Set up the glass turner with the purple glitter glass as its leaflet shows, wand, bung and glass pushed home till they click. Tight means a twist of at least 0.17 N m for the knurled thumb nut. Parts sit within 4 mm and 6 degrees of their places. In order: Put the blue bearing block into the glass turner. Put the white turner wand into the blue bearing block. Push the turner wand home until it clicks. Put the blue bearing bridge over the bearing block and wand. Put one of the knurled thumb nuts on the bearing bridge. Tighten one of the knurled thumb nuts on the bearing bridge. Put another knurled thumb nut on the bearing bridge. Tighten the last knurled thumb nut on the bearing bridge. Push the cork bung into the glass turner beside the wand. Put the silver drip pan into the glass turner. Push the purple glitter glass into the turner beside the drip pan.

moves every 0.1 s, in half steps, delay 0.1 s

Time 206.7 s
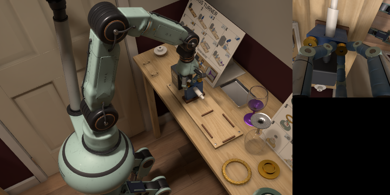C549 R515744471500600501401500514020t500482646i516510647m485508646e453632437

R500500500500604500500t500509496i487492493m511494494
R500500500499604502500t500510495i485492492m513493493
R500498500499602502500t500511495i485491492
R500498500500604500500
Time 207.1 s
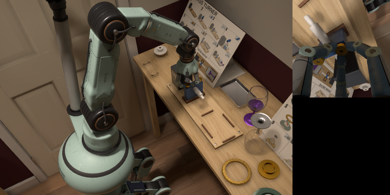C549 R515744471500600501439499579019t500482646i516510647m485508646e453632437

R500498500500602500500
R500500500499604502500
R500500500499602502500
R500498500500604500500
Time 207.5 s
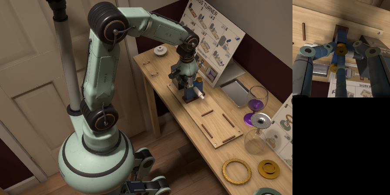C549 R515745471500600501503499600019t500482646i516510647m485508646e453632437

R500498500500604500500
R500500500499604502500
R500500500499602502500
R500498500500602500500
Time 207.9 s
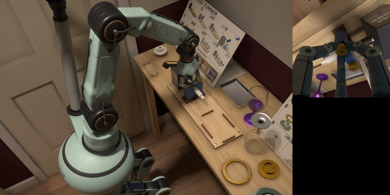C549 R515744471500600501579500561019t500482646i516510647m485508646e453632437

R500498500500602500500
R500500500500602500500t500510496i484492492
R500500500499602502500
R500498500499604502500
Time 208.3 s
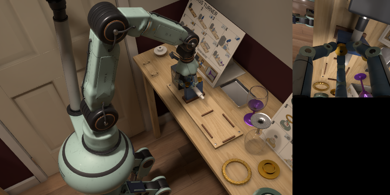C549 R515745471499600501599501489019t500482646i515510647m485508646e453632437

R500500500500602500500
R500500500498604499500
R500498500500602500500
R502500501500604500500
